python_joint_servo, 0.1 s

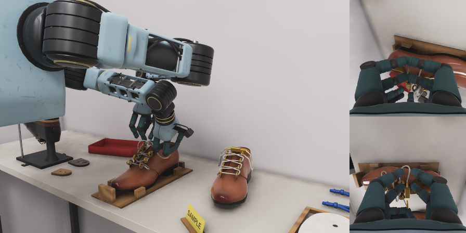R joints 78 17 -88 83 -97 79 -114, 485 16 148, 0 17 -99, 100 1 0, 13, tips 19 -14 131, 19 14 131, -19 14 131, -19 -14 131. L joints 73 -15 -98 66 45 -93 87, 491 -96 116, 48 26 -84, -87 2 -49, 0, tips 19 4 110, 19 -6 111, -19 -6 110, -19 5 109. Torso joints 772. Base. Camera -231 -683 396, 77 61 -18, 62 -79 -2
right.servo_j([1.363, 0.290, -1.532, 1.452, -1.701, 1.371, -1.994])
right.gripper.move(0.013)
right.move_thumb(0.019, -0.014, 0.131)
right.move_index(0.019, 0.014, 0.131)
right.move_middle(-0.019, 0.014, 0.131)
right.move_ring(-0.019, -0.014, 0.131)
left.servo_j([1.272, -0.255, -1.709, 1.144, 0.790, -1.619, 1.521])
left.gripper.move(0.000)
left.move_thumb(0.019, 0.004, 0.110)
left.move_index(0.019, -0.006, 0.111)
left.move_middle(-0.019, -0.006, 0.110)
left.move_ring(-0.019, 0.005, 0.109)
torso.move(0.772)
base.move(0.000, 0.000, 0.000)

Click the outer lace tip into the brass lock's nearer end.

right.servo_j([1.361, 0.291, -1.533, 1.454, -1.703, 1.368, -1.993])
right.move_thumb(0.019, -0.015, 0.131)
right.move_index(0.019, 0.015, 0.131)
right.move_middle(-0.019, 0.015, 0.131)
right.move_ring(-0.019, -0.015, 0.131)
left.servo_j([1.264, -0.259, -1.696, 1.117, 0.813, -1.609, 1.486])
left.move_thumb(0.019, -0.005, 0.102)
left.move_index(0.019, 0.009, 0.098)
left.move_middle(-0.019, 0.007, 0.100)
left.move_ring(-0.019, -0.009, 0.099)
